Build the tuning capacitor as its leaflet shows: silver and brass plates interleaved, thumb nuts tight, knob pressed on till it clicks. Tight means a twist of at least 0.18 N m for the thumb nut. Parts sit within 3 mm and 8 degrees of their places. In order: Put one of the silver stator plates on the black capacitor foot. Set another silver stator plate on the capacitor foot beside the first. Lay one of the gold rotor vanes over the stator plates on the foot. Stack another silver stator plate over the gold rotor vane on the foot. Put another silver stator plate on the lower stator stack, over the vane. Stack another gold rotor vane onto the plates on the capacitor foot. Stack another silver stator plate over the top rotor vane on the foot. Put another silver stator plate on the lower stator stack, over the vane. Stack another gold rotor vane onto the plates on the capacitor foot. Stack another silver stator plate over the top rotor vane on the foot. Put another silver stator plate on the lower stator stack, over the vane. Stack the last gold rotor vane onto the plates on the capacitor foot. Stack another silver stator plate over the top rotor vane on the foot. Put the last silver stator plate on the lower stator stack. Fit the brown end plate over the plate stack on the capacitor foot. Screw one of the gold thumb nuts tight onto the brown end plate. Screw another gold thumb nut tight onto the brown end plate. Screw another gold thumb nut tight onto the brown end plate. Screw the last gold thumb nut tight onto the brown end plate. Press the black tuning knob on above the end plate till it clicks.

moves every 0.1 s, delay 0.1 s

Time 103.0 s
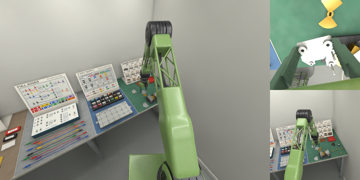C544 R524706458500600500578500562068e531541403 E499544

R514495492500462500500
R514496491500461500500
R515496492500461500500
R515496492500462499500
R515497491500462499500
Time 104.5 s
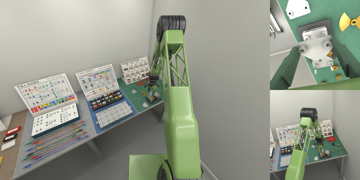C544 R544704446500600500452500588068e545535399 E499544

R500510500
R501507500500500499500
R501505500
R500506500
R500510500
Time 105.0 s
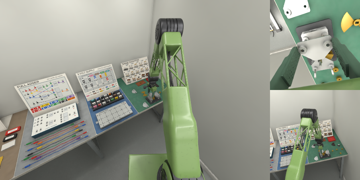C544 R544708446502600500452501587068e544538402 E499544

R500513500
R500517500
R500518500
R500514500
R500508500
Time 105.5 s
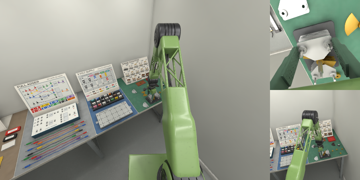C544 R544716446502600500451501587068e544544406 E499544

R500503500
hold
hold
hold
R500501500500500500510
R500501500500500500508
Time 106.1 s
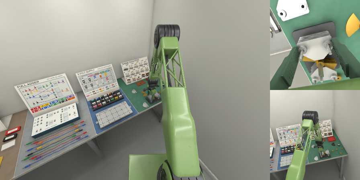C544 R544718446502600500451501587068e544546407 E499544

hold
hold
hold
hold
R500491500
R500480500
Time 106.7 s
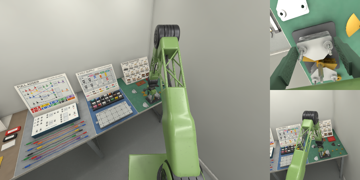C544 R544718446502600500451501587076e544546407 E499544

R500466500
R499460502500503500460
R496463508500513500460
R492473515500524500460
R489491521500533501467
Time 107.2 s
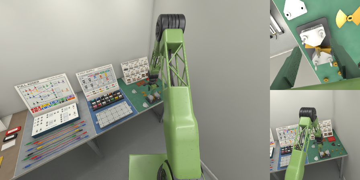C544 R542700449502600500464500593053e543533398 E499544

R487505524501538501500
R488515524501540501500
R488519523501540501500
R489520521500540501500
R489522520500540500500
